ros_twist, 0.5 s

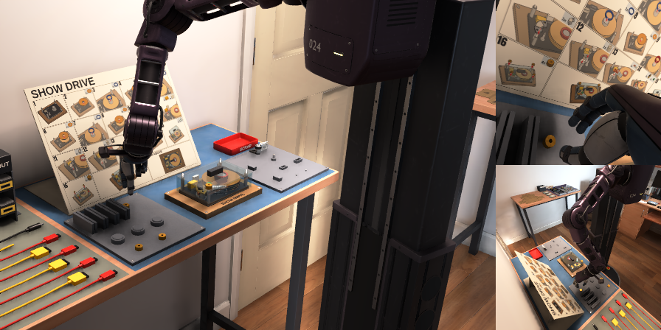R 300 -431 64, 0 0 -100, -26 -96 0, 22, tips 13 22 104, 20 57 105, 6 57 106, -9 34 56, -18 33 50. Base. Camera 859 833 754, -52 -74 -41, -83 55 6

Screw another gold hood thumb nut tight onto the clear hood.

twist: {linear: {x: 0.016, y: -0.006, z: -0.056}, angular: {x: 0.00, y: 0.00, z: 0.00}}
gripper: {position: 0.022}
thumb: {thumb_x: 0.000, thumb_y: 0.000, thumb_z: 0.000}
index: {index_x: 0.000, index_y: 0.000, index_z: 0.000}
middle: {middle_x: 0.000, middle_y: 0.000, middle_z: 0.000}
ring: {ring_x: 0.000, ring_y: 0.000, ring_z: 0.000}
little: {little_x: 0.000, little_y: 0.000, little_z: 0.000}
cmd_vel: {linear: {x: 0.000, y: 0.000}, angular: {z: 0.000}}
